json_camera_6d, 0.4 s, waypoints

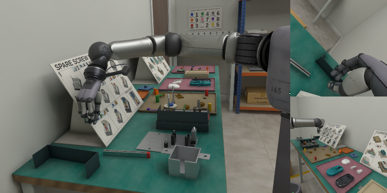R -148 65 692, 6 95 30, -34 30 -89, 10, tips 12 28 104, 20 50 105, 5 50 105, -8 34 55. Base. Camera 369, -6 -95 -30
{"arm": {"position": [-0.148, 0.065, 0.692], "rotation": [0.939, 0.046, -0.340, -0.338, 0.303, -0.891], "gripper": 0.010, "thumb": [0.012, 0.028, 0.104], "index": [0.020, 0.050, 0.105], "middle": [0.005, 0.050, 0.105], "ring": [-0.008, 0.034, 0.055]}, "base": [0.000, 0.000, 0.000]}

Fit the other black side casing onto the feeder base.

{"arm": {"position": [-0.147, 0.064, 0.692], "rotation": [0.939, 0.047, -0.340, -0.338, 0.302, -0.891], "gripper": 0.010, "thumb": [0.013, 0.028, 0.104], "index": [0.019, 0.050, 0.105], "middle": [0.005, 0.050, 0.105], "ring": [-0.008, 0.034, 0.055]}, "base": [0.042, 0.025, 0.002]}
